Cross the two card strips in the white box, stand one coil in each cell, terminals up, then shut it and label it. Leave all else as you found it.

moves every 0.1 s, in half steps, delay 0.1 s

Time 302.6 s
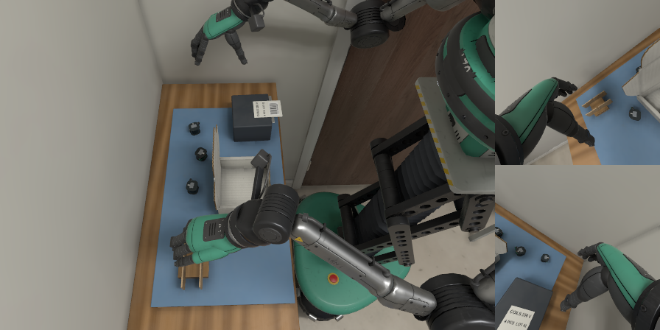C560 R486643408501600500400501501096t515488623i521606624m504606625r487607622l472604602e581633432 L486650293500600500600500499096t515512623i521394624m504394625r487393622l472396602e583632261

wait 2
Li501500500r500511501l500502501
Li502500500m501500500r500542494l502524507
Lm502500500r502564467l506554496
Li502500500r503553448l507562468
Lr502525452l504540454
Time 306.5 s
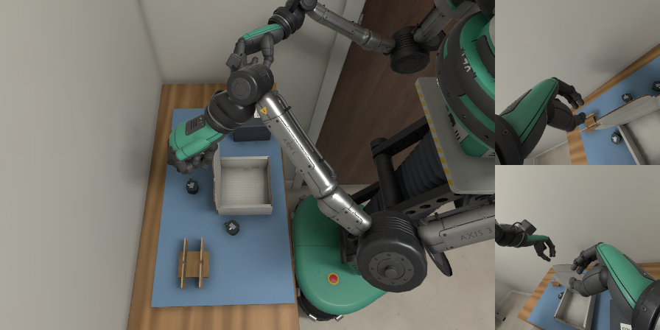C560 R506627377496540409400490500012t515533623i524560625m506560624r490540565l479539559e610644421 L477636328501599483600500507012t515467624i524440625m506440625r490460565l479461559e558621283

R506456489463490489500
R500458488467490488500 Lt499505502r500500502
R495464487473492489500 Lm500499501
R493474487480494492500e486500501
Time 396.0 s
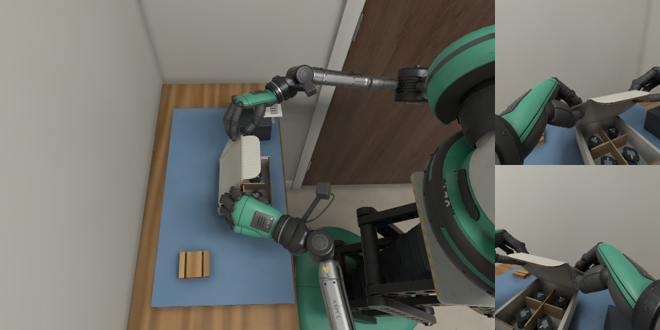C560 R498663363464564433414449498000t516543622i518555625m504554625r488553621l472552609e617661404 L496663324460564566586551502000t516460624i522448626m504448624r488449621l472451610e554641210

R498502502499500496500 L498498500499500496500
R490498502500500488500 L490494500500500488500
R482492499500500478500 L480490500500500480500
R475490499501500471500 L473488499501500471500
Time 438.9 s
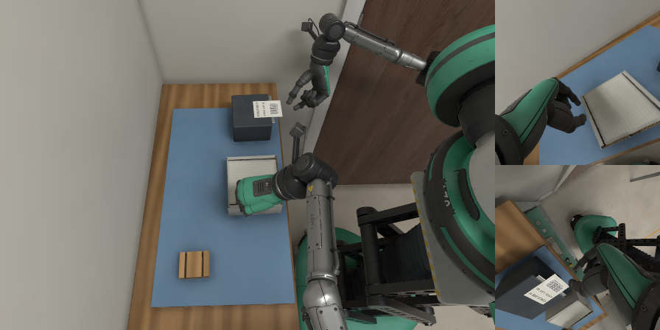C560 R537676402434558453564576504010t515529625i515564625m507543574r490540566l478539560e631652409 L505671326499599514600500505010t515471624i515435626m506457574r490460566l478461560e532606236

R470512489
R459512489
R460506491
R464502494
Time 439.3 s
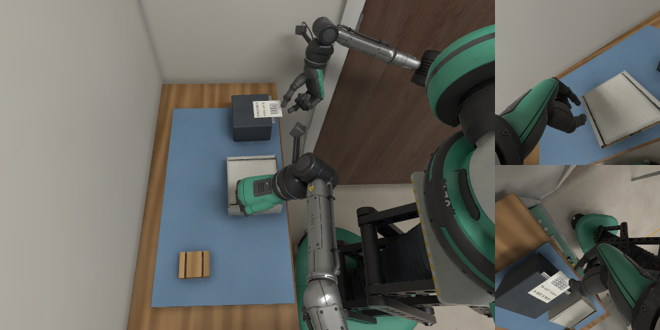C560 R533678401434559453564576504009t515530625i515563625m507543574r490540566l478539560e627652411 L505671326499599514600500505010t515471624i515435626m506457574r490460566l478461560e532606236

R471498497
R484498499
hold
hold
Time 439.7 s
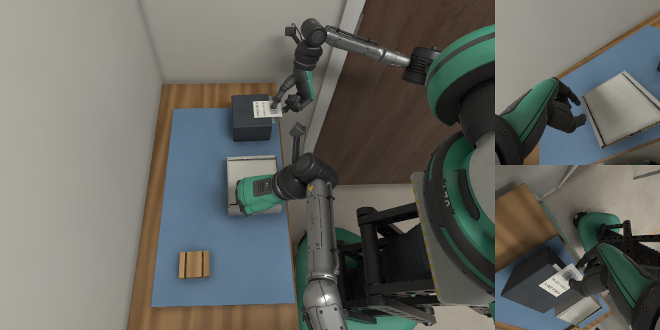C560 R526678400434559453564576504008t515530625i515563625m507543574r490540566l478539560e622651413 L505671326499599514600500505010t515471624i515435626m506457574r490460566l478461560e532606236

Rt500503500i500498500
Rt500506500i501496500
Ri501496500
Rt500505500i501495500
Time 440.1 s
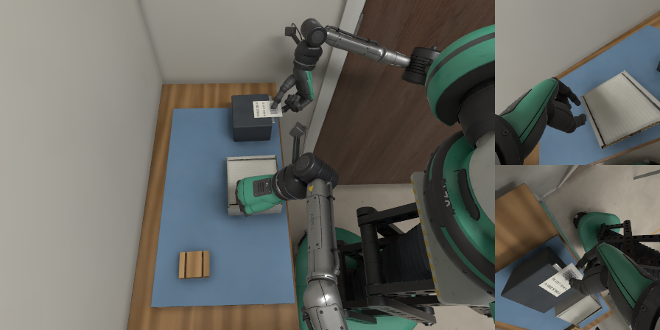C560 R526678400434559453564576504005t515532625i515561625m507543574r490540566l478539560e622651413 L505671326499599514600500505010t515471624i515435626m506457574r490460566l478461560e532606236

Rt500505500i500496500
Rt500505500i500496500
Rt500505500i500495500
Rt500500499
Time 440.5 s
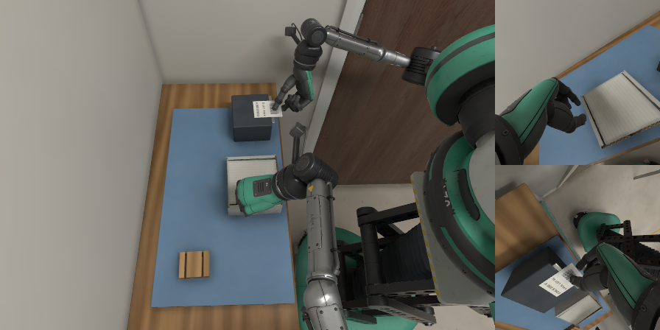C560 R526678400434559453564576504000t515538625i516557626m507543574r490540566l478539560e622651413 L505671326499599514600500505010t515471624i515435626m506457574r490460566l478461560e532606236

Rt500500499i501494499
Rt500508498i501495498
Rt501513497i501492497m500500497r500500498l501500498
Rt502517495i502491496r500500497
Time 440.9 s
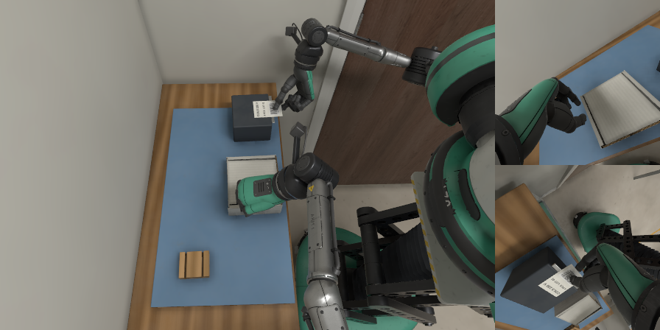C560 R526678400434558453564576504000t515537625i516554626m507543574r490540566l478539560e622651413 L505671326499599514600500505010t515471624i515435626m506457574r490460566l478461560e532606236

Rt502515495i502491496m500500497l501500497
Rt502513495m500500497r500500497l501500497
Rm500500497r500500497
Rm500500497l500500498
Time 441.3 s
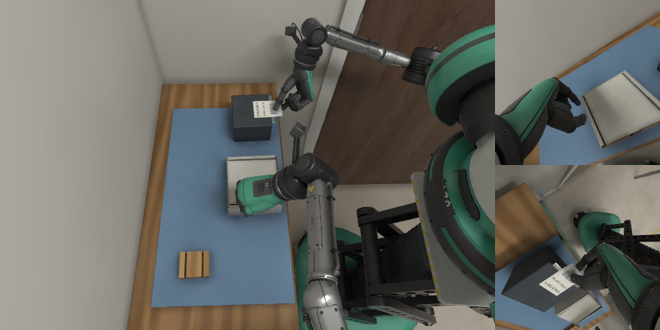C560 R526678400433558453564577504000t515541624i517553625m507544570r490540562l479539556e622651413 L505671326499599514600500505010t515471624i515435626m506457574r490460566l478461560e532606236

Rm500500497r500500497l500500498
R500500502m500500497l500500498
R500488502
R498470502500500498500m500500497r500501498l500501498
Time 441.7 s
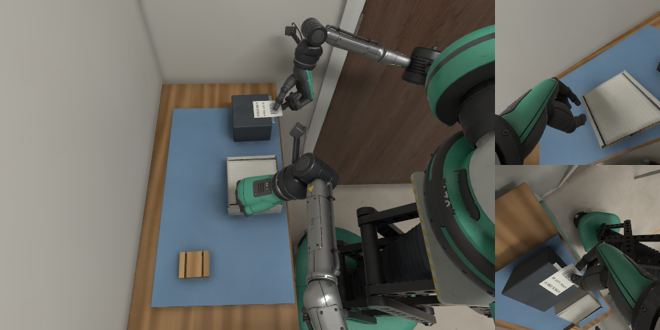C560 R526678400433558453564577504000t515541624i517553625m507544567r491540559l479539554e622651413 L505671326499599514600500505010t515471624i515435626m506457574r490460566l478461560e532606236

R500448502
R500430500500498500500e485466529
R495430487500486500500t502508498i500495499m500501498r499501499l500501499e481438548
R489440472500472498500t502506498i500496499m500501499e474420556
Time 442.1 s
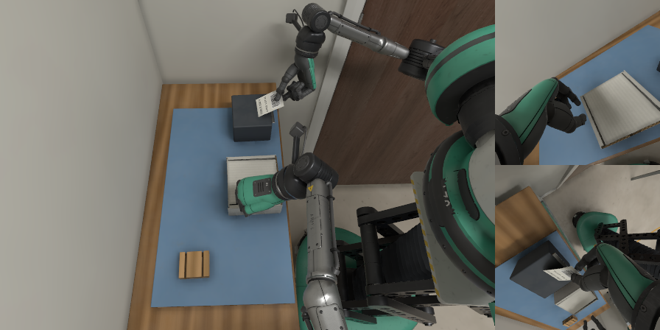C560 R526666400434559453564576505000t515542624i517553624m507544564r491541558l479540552e619648416 L505671326499599514600500505010t515471624i515435626m506457574r490460566l478461560e532606236

R483462464502464498500t502507498i500495499m500501500r499502499e463430543
R479478461502460500500t502509497i501493497e459444530
R480494461500460500500t502510497i501492497
R480498461500460500500t502509497i501493497m500500499r500501499l500501499
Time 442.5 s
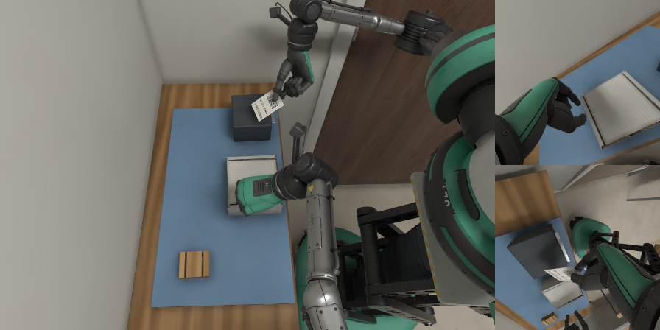C560 R522660392449560438562575522000t515542624i516553625m507545563r490542557l478541552e612634426 L505671326499599514600500505010t515471624i515435626m506457574r490460566l478461560e532606236

R480500461502460500500t503507497i501495498
R480500461502460500500t502509497i501493498
R480502461500460498500t502507498i501494498e444500492
R480504459500460498500t502504499i500497499m500500501r500500501l501499501e441506487
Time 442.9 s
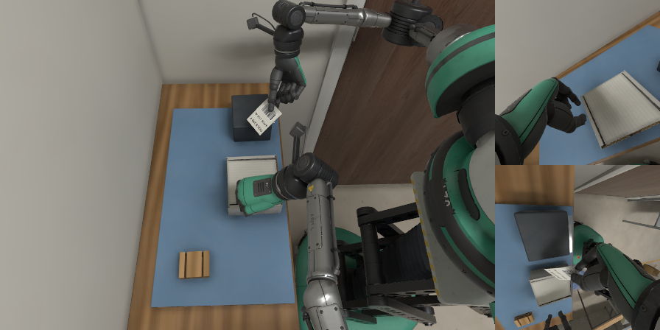C560 R519660383469561427553575539000t515542624i516553625m507545563r490543556l478542551e602628427 L505671326499599514600500505010t515471624i515435626m506457574r490460566l478461560e532606236

R480502457502460500500m500500503r500499502l501499502e440506485
R480502457502460500500r500499503e440502483
R480502459502460500500m500499503l500499502e442498482
R480502459502462500500e441494480
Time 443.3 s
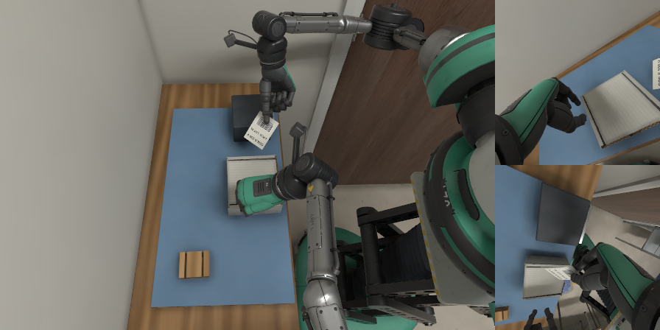C560 R516661374492561421541574554000t515542624i516553625m507545565r490542558l479541553e590629424 L505671326499599514600500505010t515471624i515435626m506457574r490460566l478461560e532606236

R480502457502462500500e443492478
R480502457502460500500e443486476
R481502455502460500500e442482474
R481504455502460500500e444482474
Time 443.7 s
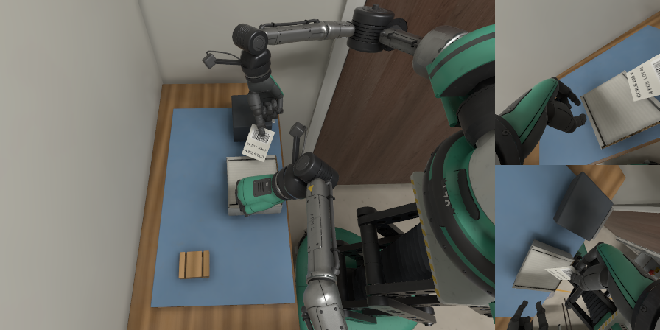C560 R512661366515562423524573564000t515542624i516553625m507544566r490542559l478540553e578627420 L505671326499599514600500505010t515471624i515435626m506457574r490460566l478461560e532605236

R481504453502462500500e444480470
R481508451502462498500e445478468
R482512446502464500500e446478463
R486518446500466500500e452484462
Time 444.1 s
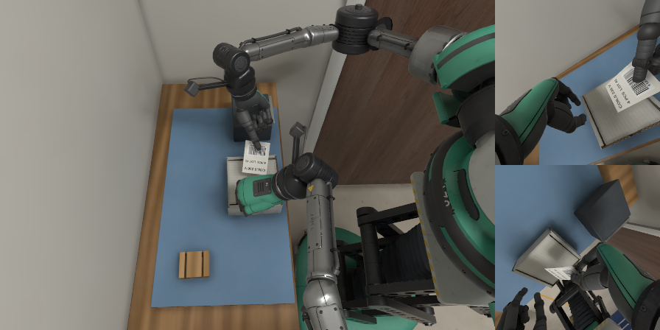C560 R509663356537562431507572569000t516542624i516553625m507544566r490542559l478540553e566623414 L505671326499599514600500505010t515471624i515435626m506457574r490460566l478461560e532606236

R491520453500476500500e466488470
R495522462500486500500e476490478
R498514480e488492490
hold
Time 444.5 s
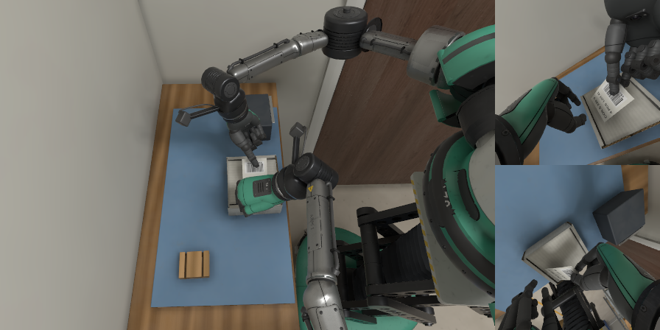C560 R508667347547562438496572569000t516542624i516553625m507544566r490542559l478540553e558620407 L505671326499599514600500505010t515471624i515435626m506457574r490460566l478461560e532606236

hold
hold
hold
hold
R499502496506500499500
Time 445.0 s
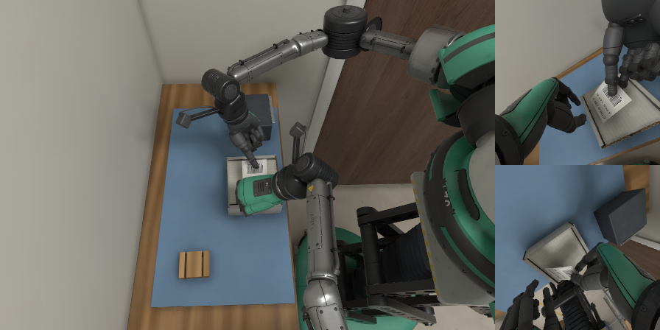C560 R508667347547562438496572569000t516542624i516553625m507544566r490542559l478540553e557620407 L505671326499599514600500505010t515471624i515435626m506457574r490460566l478461560e532606236

R499506496512502500500e488490490
R501508494516504499500
R499508494518504499500e486484488 L500500502
R499508494518504499500e483484485 L504510520
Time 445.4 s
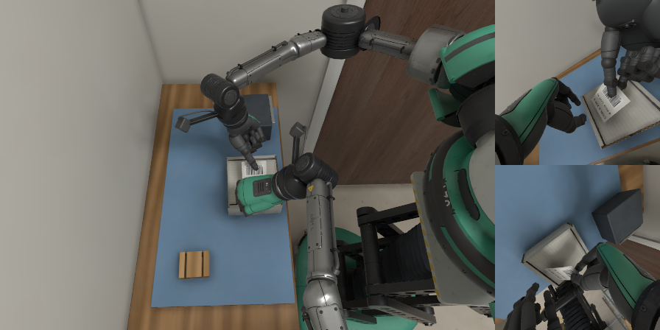C560 R508668347546566441497567574000t516542624i516553625m507544566r490542559l478540553e556618406 L505671326499599514600500505010t515471624i515435626m506457574r490460566l478461560e532606236

R499508496516504497500e485484486 L505520538500498500500
R500514500512502498500e490488490 L505528550
R501522504508502499500e495492495 L505532550
R499526506 L503530538
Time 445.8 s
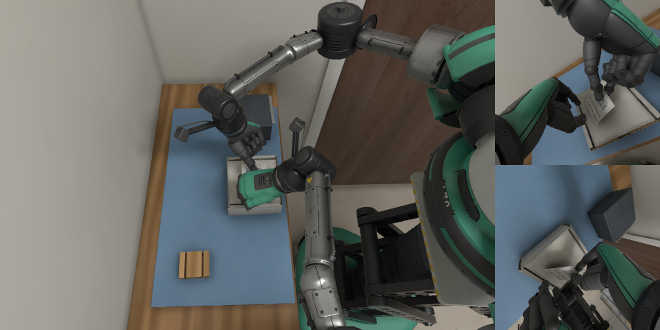C560 R508671346546572448500559581000t516542624i516553625m507544566r490542559l478540553e553615403 L506675332499599514600500506010t515471624i515435626m506457574r490460566l478461560e531608243

R500526508 L502528524
R501518506 L500522510
L501516504
L500508500
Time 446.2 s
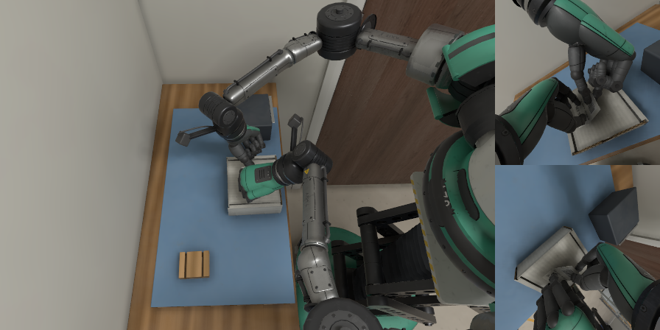C560 R508676348546572449501557582000t516542624i516553625m507544566r490542559l478540553e553616403 L506681338499599514600500506010t515471624i515435626m506457574r490460566l478461560e531612250

hold
hold
hold
hold
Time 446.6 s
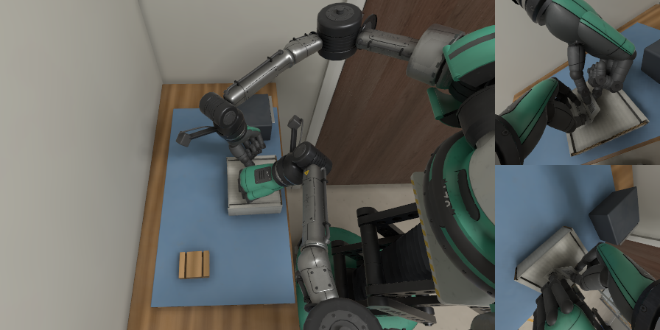C560 R508676348546573449501557582000t516542624i516553625m507544566r490542559l478540553e553616403 L506681338499599514600500506009t515471624i515436625m506457574r490460566l478461560e532612250

Rt501502499i500499499 L500506500t500502501i500497500
Rt500501500i500500501
Rt500499500i500501500 L502508500t500502500i500496500
R498500502t500498500i500502500 Li500495500
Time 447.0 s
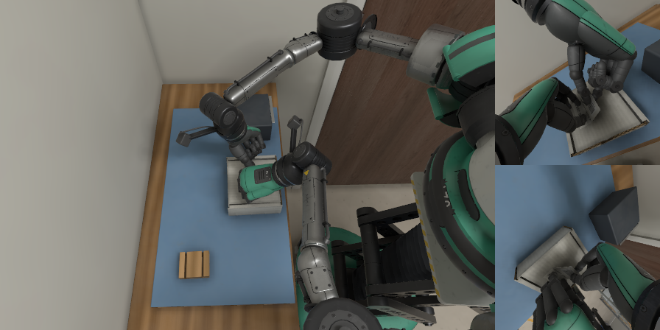C560 R508676348546573449501557582000t515541624i516554625m507544567r490542559l478540553e553616403 L506681338499599514600501506010t515472625i515436625m506457574r490460566l478461560e532612250

R497498517t500497500i500503499
R498494533t500497500i499503500
R498490543t500493500i499507500m500500502r500500502l500500502 Lt499500500i499496501
R498488545t500496500i499505500r500498503l501499502 Lt500494499i500502500m500500499r500500499l501500499
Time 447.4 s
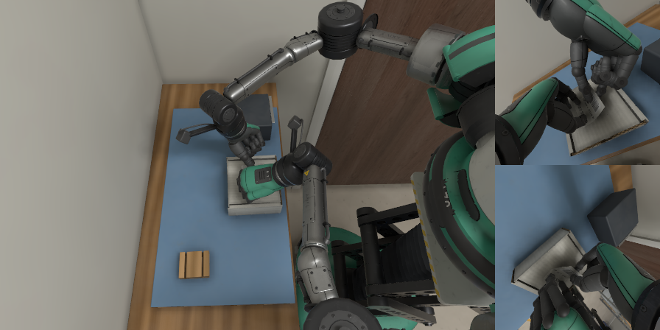C560 R507676350546572449501557582000t515539624i516557625m507544567r490542559l478540553e554616404 L506681338499599514600500506012t516473624i516434624m506457574r490460566l478461560e532613250

R499478547t500492500i499511499m500501504r500499505l501498503 L502506498t500489498i500507499m500500497r500500497l501500497
R503466548t500488500i499516499r500499505l501499504 Lt501486496i501512497
R506450554t500485500i499520499m499500502r500499503e524468530 Lt501491498i501510498m500500497r500500497l501500497
R511436559t500489500i499517499m499500502r500500502l500500502e524452532 L502502498t500509502i499494502m500500502r500500502l500500502
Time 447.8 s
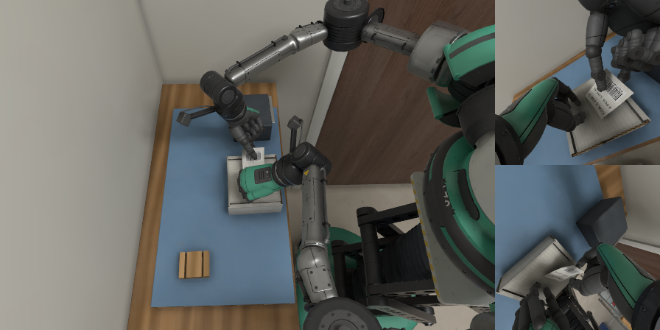C560 R507672360546572449501557582011t515530624i515568625m507545570r490541564l479539557e557614409 L506682338499599514600500506000t515463622i516439623m506457572r490460564l479461558e532613250

R511432559i500511499m500499503r500500501l500500501e526452530 L502500491t499513503i498488503r500500502l500500502
R512440553i500505500m500499503e523458524 L502500487i498486504l500500503
R507454539i500501501e522468518 L498502500t499508502i498488503r500500501l500500501
R505468528i500498501e514476512 L495504517t500503500i498490502m500500501
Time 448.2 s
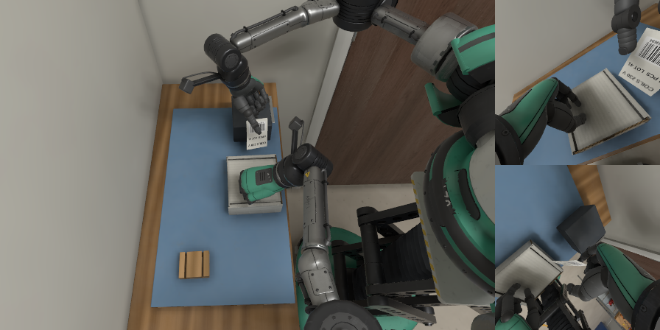C560 R510659372546573449501557582030t515520624i515585624m506544573r490540566l479539559e563605415 L507681337499599514600500506009t515471624i516437624m506457574r490460565l479461559e532612249

R501482514i500495501 L495506529t500501500i498489502
Ri501494501 L496508531t500499500i499492501
Ri501494501 L496508533
Ri501495500 L498508535500500498500
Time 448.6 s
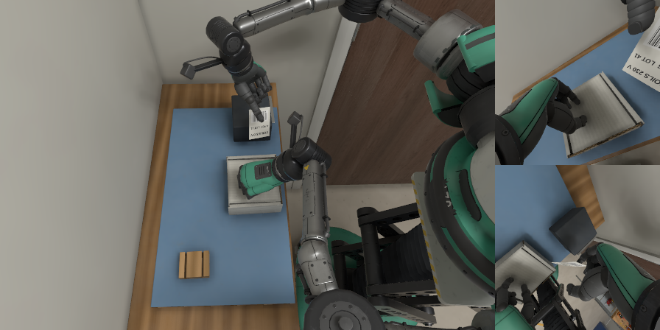C560 R510654375546573449501557582028t515519624i515581625m506543574r490540566l479539559e565601416 L506681341498599514600501506015t515474624i514431626m506457575r490460566l479461559e532613253

Ri500496500 L498508535i500497500e504504534
Ri500497500 L498508535
L498508535i501500500e506516533
Ri500498500 L500504535i500501500e509530525
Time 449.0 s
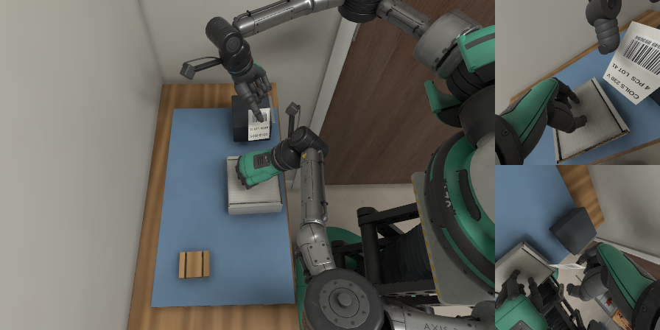C560 R510654375546573449501557582025t515519624i515576625m506543574r490540566l479539559e565602416 L505681348498599513600501507015t515473625i514429626m506457575r490460566l479461559e533613260

Ri499499500 L499490527i501502500e509532515
L501472514t500503500i501499500e505520503
L502450489t500508500i501495500e497498482
L508436464i500496500e489480461
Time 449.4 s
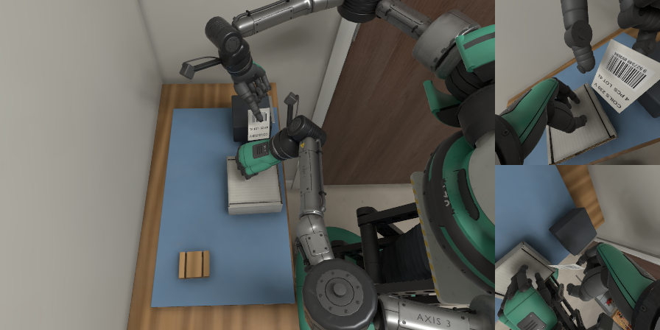C560 R510654375546572449501557582024t515519624i515574625m506543574r490540566l479539559e565602416 L505680353499599513600500506015t515473625i515430626m506457575r490460566l479461559e534618263

L509426441e487468439
Ri500501500 L513428428e489468429
L513430428e493468430
L512440435e498474435
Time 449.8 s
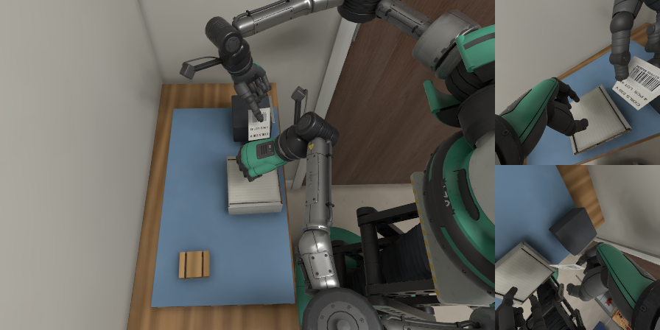C560 R510654375546572449501557582025t515519624i515575625m506543574r490540566l479539559e565602416 L507665343499599514600500506025t515481625i515426626m506457575r490460566l479461559e532613252

L511452449e501478451
L508466464
L505484483
hold
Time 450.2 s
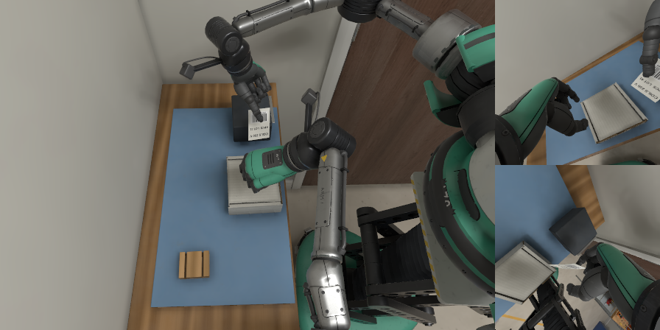C560 R510654375546572449501557582025t515519624i515575625m506543574r490540566l479539559e565602416 L509655332499599514600500506025t515481625i515426626m506457575r490460566l479461559e532609241

hold
hold
hold
R498504480t500503500 L499516494t500495500i500505500
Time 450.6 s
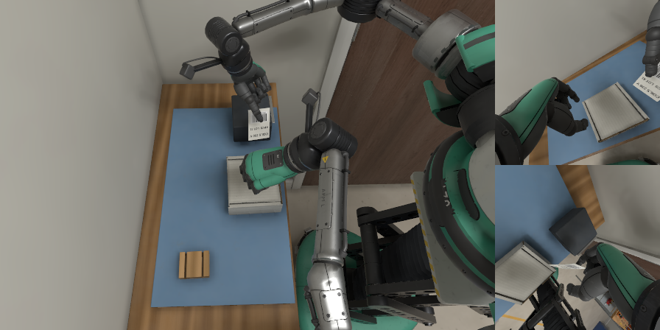C560 R510654375546572449501557582025t515519624i515575625m506543574r490540566l479539559e565602416 L509654332500599514600500506025t515481625i515426626m506457575r490460566l479461559e532608241

R497508460t500505500 L496534489t500493500i500507500
R496510446 L493544485500498500500i500507500
R496508446t500504500 L493546485t500494500i500507500
R496510446t500504500 L495546487t500498499i500505499
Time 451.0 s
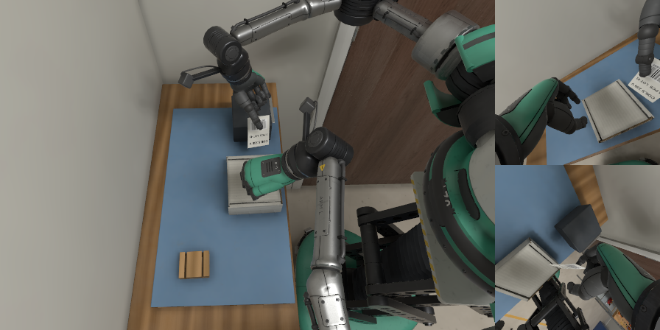C560 R510656369546572449501557582021t515523624i515575625m506543574r490540566l479539559e562602414 L509660330500599514600500506016t515475625i515431626m506457575r490460566l479461559e532611239

R496510446 L496546489t501493499i501509498m500500498r500500499l500500499e504516487
R496510446500498500500t499504500 L496540489t500499499i500502499m499500500r499500500l500500501e502510491
R496510446t499504500e474498472 L496532491t500499500i500499500l500500501
R496512446t500504500 L499518494m500500501r500500501l500500501
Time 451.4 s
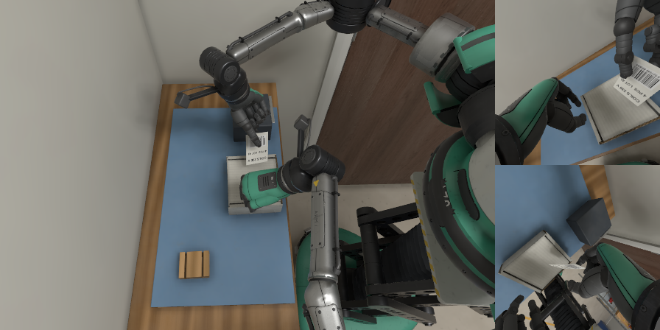C560 R509658357547573449500557582017t515527624i515575625m506543574r490540566l479539559e557604409 L508669327499599513600500507007t515470624i516439625m506457573r490460565l479461559e533614237

R495512450t500504500 L500506498
R498520466t500503500
R499524482t500504500
R501530494t500504500
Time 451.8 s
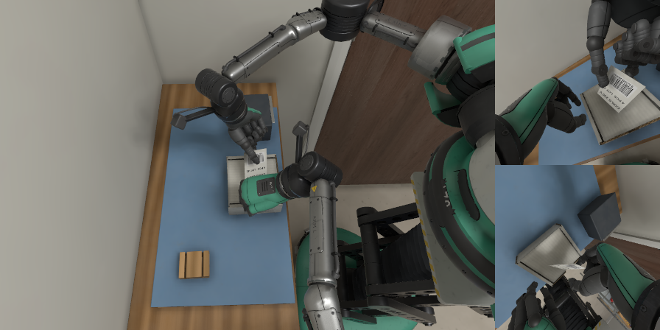C560 R508660348547573450500557582013t515531624i515575625m506543574r490540566l479539559e552604404 L507672326499599514600500507009t515471624i516437625m506457574r490460566l479461560e533615236

R502528498t500504500
R500516500t500504500
Rt500504500
R500500500t500504500
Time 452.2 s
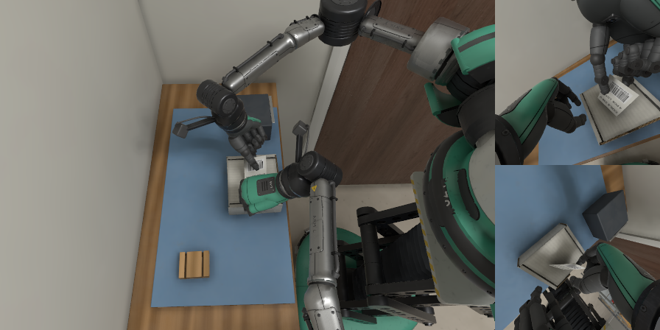C560 R508666347547572449500557582008t515536624i515575625m506543574r490540566l479539559e552607403 L507671327499599513600500507010t515471624i516437625m506457574r490460566l479461560e533615236

Rt500504500
Rt500504500
Rt500500499i500498500
Rt500503498i501493499m500500499r500500499l500500499
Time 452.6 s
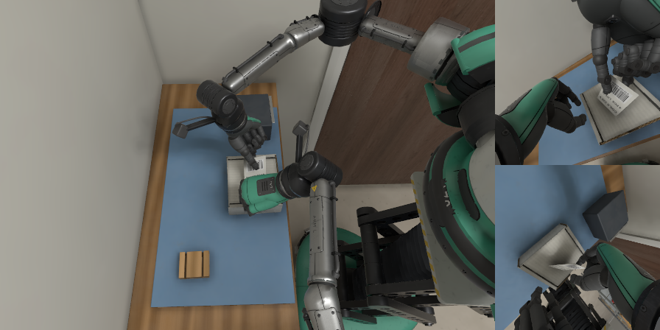C560 R508666347547573449500557582003t515541625i515575625m506543574r490540566l479539559e552607403 L507671326499599514600500507010t515471624i516437625m506457574r490460566l479461560e533615236

Rt500507496i501489498m500500497r500500497l501500497
Rt501509497i501489498
Rm500500497r500500497l501501497
Rm500500497r500500497l501501497
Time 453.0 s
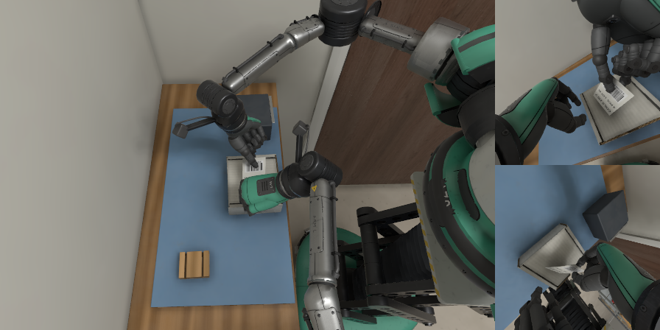C560 R508666347547573450500557582000t515545622i516568624m506543572r490540564l479539558e552607403 L507671326499599514600500507010t515471624i516437625m506457574r490460566l479461560e533615236

Rt500503500i500497500m500500497
R500502500500502498500t500500501i500498500
R498506500499504494500t500491502i500500501m500500502r500500502l500499502
R498508500496506491500t499482503i499502501m500499504r500500504
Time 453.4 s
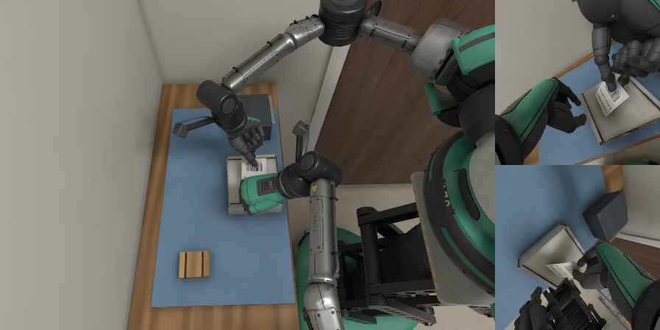C560 R508666347547572449500557582000t516550621i516563624m506543568r490540561l479540554e552607403 L507671326499599514600500507010t515471624i516437625m506457574r490460566l479461560e533615236

R498510500496508489500t499480502r500500504l500501504
R498510500495508487500i499502501m500500502r500501503l500500503
R498510500496508489500m500501502r500500502
R498510500496508489500
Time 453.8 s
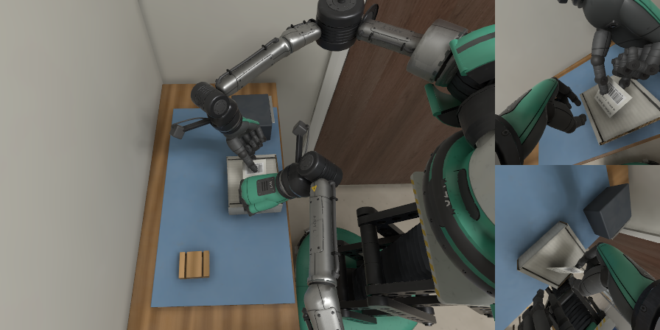C560 R507668347550567445509559580008t515531624i515566625m506542572r490540565l479540558e551609401 L507671326499599514600500507010t515471624i516437625m506457574r490460566l479461560e533615236

R498510500496508489500l500500501
R498510500496506489500m500501502 L499504506504500501500
R498510500496506489500i500499500 L499510518511500502500
R500514502496506491500 L499518529516500501500
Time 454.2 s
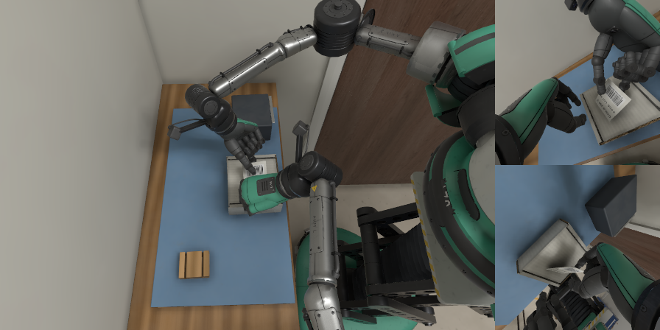C560 R507670347552561440518560578011t515529624i515566626m506543573r490540566l479539559e549611399 L507672327499599515600500507010t515471624i516437625m506457574r490460566l479461560e533616236

R499518504497504494500 L499522537518500501500
R500522508i500499500 L499522537519500503500
R500522508 L498524533517500503500
R501516506 L499524525
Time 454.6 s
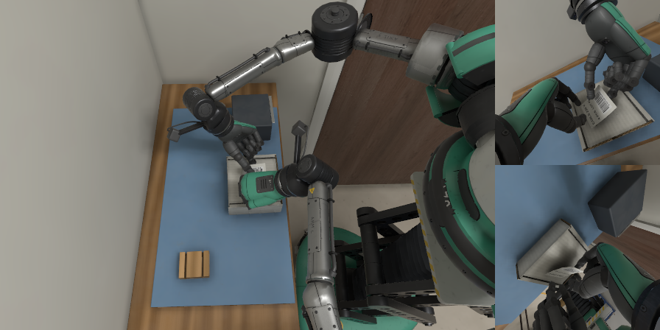C560 R507674347553557437523561576011t515529624i515566626m506544574r490540566l479539559e549613398 L507676334498597526600500507010t515471624i516437625m506457574r490460566l479461560e534621238

R500508502 L499522516
L500518510502500500500
L501516504
L500512500
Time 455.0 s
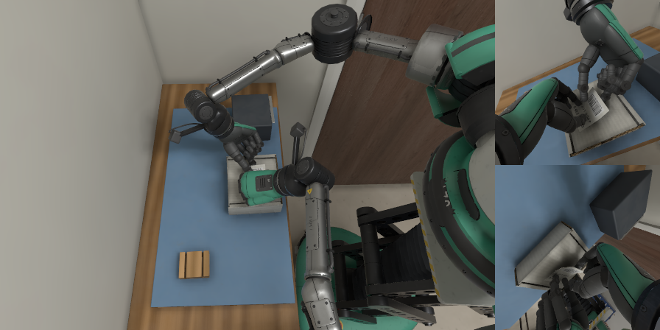C560 R507676348553557438523561576011t515529624i515565626m506544575r490540566l479539559e549614398 L506680338497595530600501507010t515471624i516437625m506457574r490460566l479461560e535624240

hold
Ri499500499
Li499498501
hold
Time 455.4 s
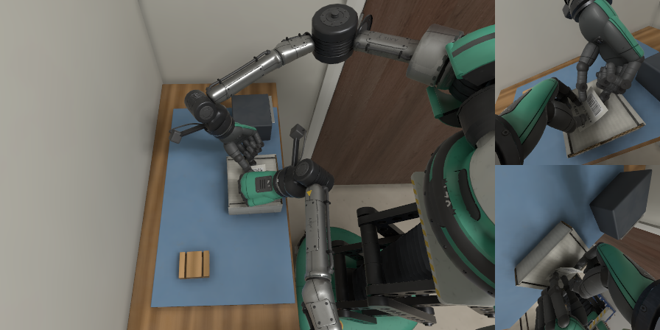C560 R507676348553558438523561576011t515529624i515565626m506544575r490540566l479539559e549614398 L506681338497595531600501507009t515471624i516437625m506457574r490460566l479461560e535625240

hold
Li499497501
hold
hold
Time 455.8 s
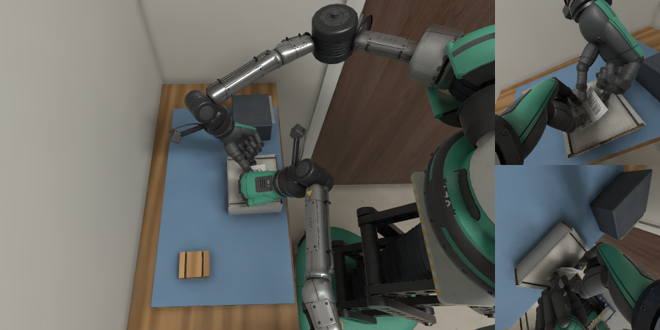C560 R507676348553557438523561576011t515529624i515565625m506544575r490540566l479539559e549614398 L506681339497595531600501507009t515471624i516437625m506457574r490460566l479461560e535625240

Li499496500
Ri499500501 L500508500i498496500
hold
L500510500i498496501
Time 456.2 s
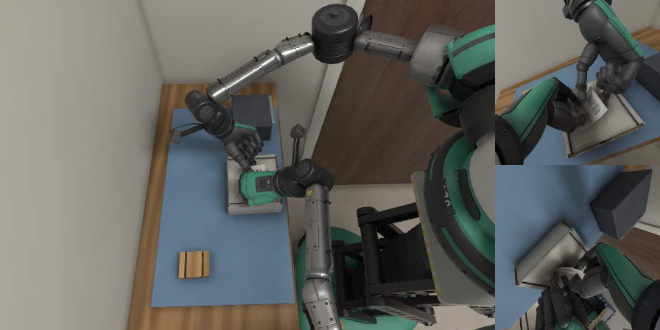C560 R507676348553558438523561576011t515529624i515565625m506544575r490540566l479539559e549614398 L506681339497595531600501507009t515471624i515437625m506457574r490460566l479461560e535625240

L500512500t500497499i500500501l500500499
Lt501493499i501505499m500500497r500500498l501500498
Ri500501500 Lt501492498i501506498r500500497l501500497
Lt500502501i500497501m500500501r500500501l500500501
